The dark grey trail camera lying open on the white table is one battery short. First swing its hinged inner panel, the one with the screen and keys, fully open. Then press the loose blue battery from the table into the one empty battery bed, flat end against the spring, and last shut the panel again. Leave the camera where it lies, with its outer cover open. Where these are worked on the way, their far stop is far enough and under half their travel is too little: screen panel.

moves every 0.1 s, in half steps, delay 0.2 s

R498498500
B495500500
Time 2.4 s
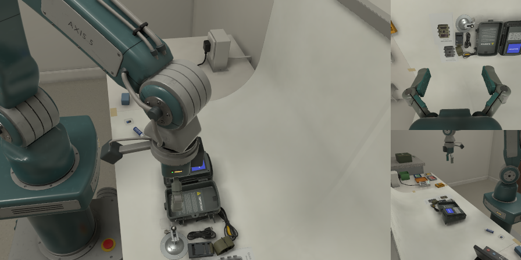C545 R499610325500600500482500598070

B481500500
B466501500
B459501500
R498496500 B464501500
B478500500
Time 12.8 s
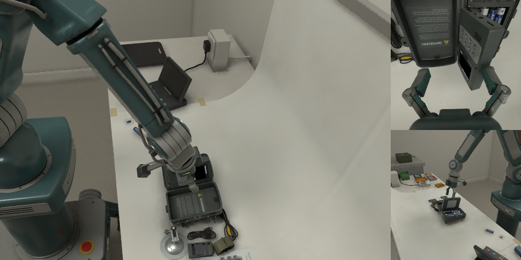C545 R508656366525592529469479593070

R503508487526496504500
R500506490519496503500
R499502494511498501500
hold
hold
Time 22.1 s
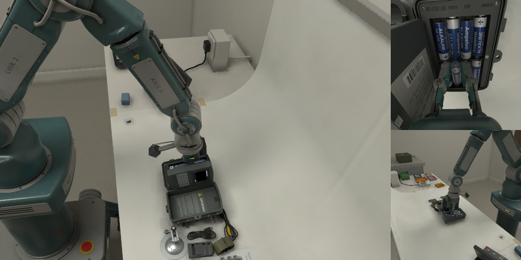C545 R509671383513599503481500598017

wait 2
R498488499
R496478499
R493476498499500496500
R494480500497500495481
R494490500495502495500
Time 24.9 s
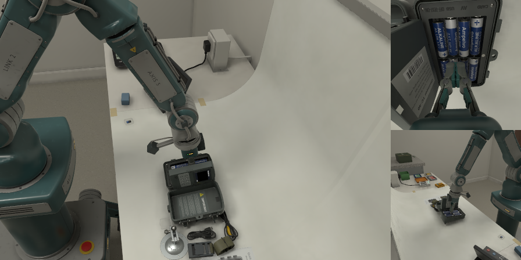C545 R509668384518598499482505598004

R498412466506500500526
R504440451504500501500
R509468446502500501505
R510496456502500501500
R510512473
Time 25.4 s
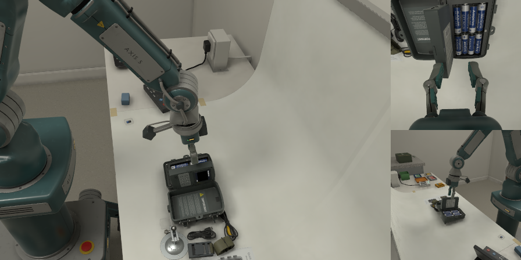C545 R509647376517598503481501598037

R505512486
hold
hold
hold
R500504502500500500494
R503512503498500500488
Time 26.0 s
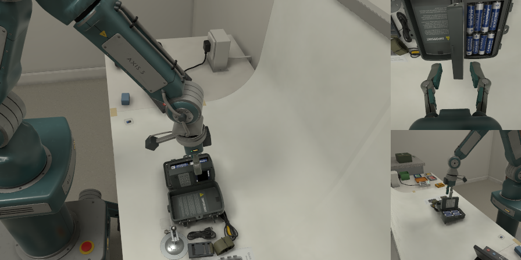C545 R510649371517599504481500598040

R500514510492502500500
R496510517485502498500
R494504526478504495500
R492502533472506495500
R493508537468506494500
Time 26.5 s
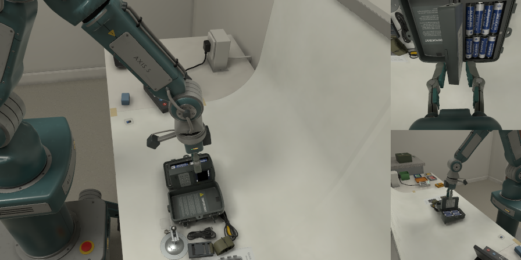C545 R511652374518598495482508598028

R493514539466504494500
R495520536466504494500
R496526534465506492500
R498524532465506492500
R497520530467506492500
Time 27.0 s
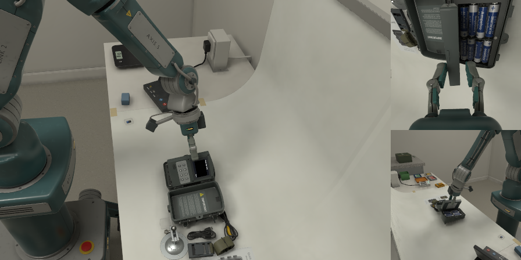C545 R509654383522592467488536592027

R498522525469506493500
R499524521472504495500
R500524515478504495500
R499524511483504496500
R500520508487502497500
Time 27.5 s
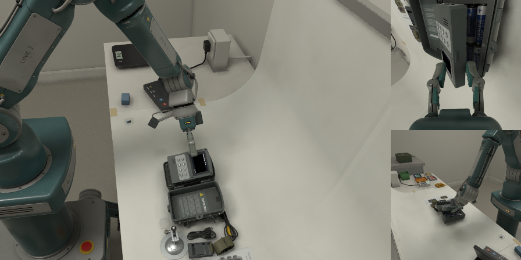C545 R509662391525574438496565576028

R500514506
R497506511
R494502518500500500500
R497502519
R498508515
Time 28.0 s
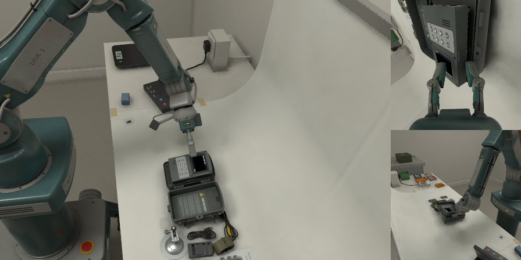C545 R509667394526569432498571571028

R498512509
R501514504
R502512500
R501510498
R501508498
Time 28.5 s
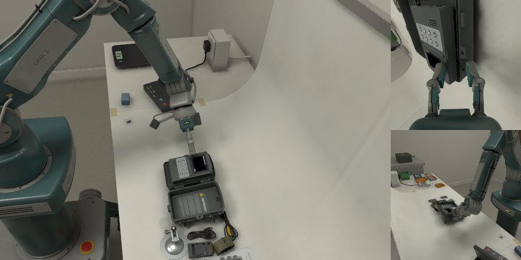C545 R509670398525568432498571570029

hold
hold
R496488499
R491468498502500501510
R477448491502502501500
R463440484501504504527
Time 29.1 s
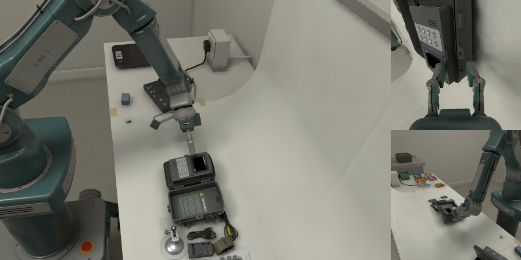C545 R509670398525568431498571570028

R455438478501506506500
R452442475502506508513
R457450476501506506500
R466458480501506506509
R473466482
